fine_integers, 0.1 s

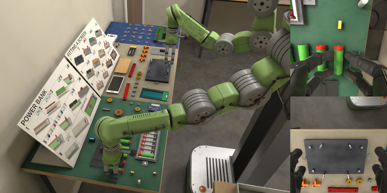R 447 -334 138, 0 0 -100, 0 100 0, 126, tips 18 -74 147, 18 74 147, -18 74 147, -18 -74 147. L 614 368 33, -1 0 -100, 2 100 0, 19, tips 19 18 147, 18 -18 147, -18 -18 147, -18 18 147. Base. Camera 433 826 899, 10 -71 -69, -99 -15 1
44661,-33424,13824,-6,-31399,9,12610,1842,-7385,14667,1842,7367,14673,-1842,7366,14673,-1842,-7366,14673,61395,36829,3291,-385,-31342,25,1950,1851,1785,14651,1842,-1765,14672,-1842,-1784,14677,-1842,1798,14678,0,0,0

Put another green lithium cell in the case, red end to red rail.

44660,-33412,13821,-6,-31401,3,12610,1842,-7381,14669,1842,7362,14675,-1842,7362,14675,-1842,-7362,14675,61379,36780,1964,-387,-31371,6,1965,1852,1794,14651,1842,-1777,14667,-1842,-1761,14677,-1842,1762,14617,12,-19,-1
